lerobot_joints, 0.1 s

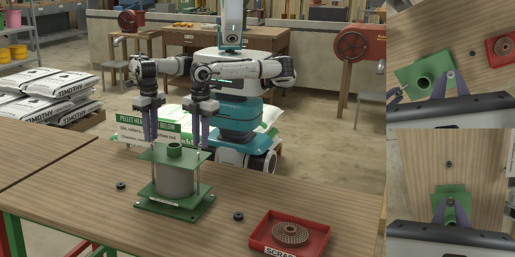R joints 102 13 -88 59 98 -100 -35, 565 -87 261, -1 0 -100, -99 14 1, 25. L joints 112 19 -106 67 113 -91 37, 549 117 271, -1 0 -100, 16 99 0, 25. Torso joints 383. Base. Camera 1768 793 879, -80 -47 -37, -50 87 -1
{"right_j1.pos": 101.6, "right_j2.pos": 12.5, "right_j3.pos": -88.4, "right_j4.pos": 58.9, "right_j5.pos": 97.9, "right_j6.pos": -99.5, "right_j7.pos": -34.8, "right_grip.pos": 20, "left_j1.pos": 112.5, "left_j2.pos": 18.6, "left_j3.pos": -105.6, "left_j4.pos": 67.3, "left_j5.pos": 113.1, "left_j6.pos": -91.1, "left_j7.pos": 36.6, "left_grip.pos": 20, "t1.pos": 382.5, "forward.pos": 0.0, "left.pos": 0.0, "turn_left.pos": 0.0}

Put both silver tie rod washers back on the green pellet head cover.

{"right_j1.pos": 101.1, "right_j2.pos": 12.8, "right_j3.pos": -88.5, "right_j4.pos": 59.6, "right_j5.pos": 97.5, "right_j6.pos": -98.8, "right_j7.pos": -34.2, "right_grip.pos": 0, "left_j1.pos": 111.2, "left_j2.pos": 17.5, "left_j3.pos": -105.7, "left_j4.pos": 66.5, "left_j5.pos": 112.5, "left_j6.pos": -89.8, "left_j7.pos": 38.0, "left_grip.pos": 0, "t1.pos": 382.6, "forward.pos": 0.0, "left.pos": 0.0, "turn_left.pos": 0.0}
